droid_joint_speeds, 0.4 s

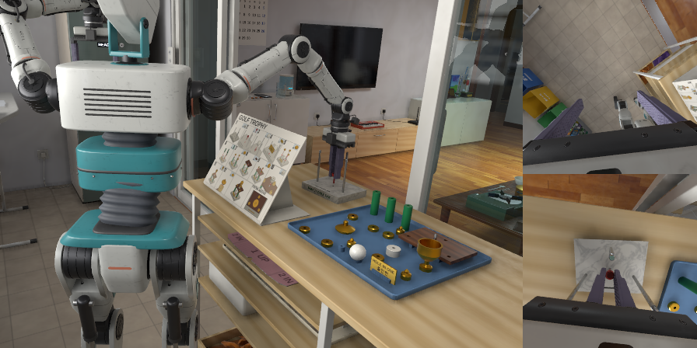R joints -44 136 -38 73 2 48 5, 340 -664 71, 0 0 -100, -88 -48 0, 19. L joints 142 31 -123 77 -49 99 -144, 476 224 382, 0 0 -100, 0 -100 0, 128. Torso joints 390. Base. Camera -1176 -315 567, 95 -5 -32, -4 -100 5

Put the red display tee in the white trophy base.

[-0.01, 0.01, 0.00, 0.03, 0.00, -0.03, 0.01, 1.00, 0.00, 0.00, 0.00, 0.00, 0.00, 0.00, 0.00, 0.00, 0.000, 0.000, 0.000, 0.000]
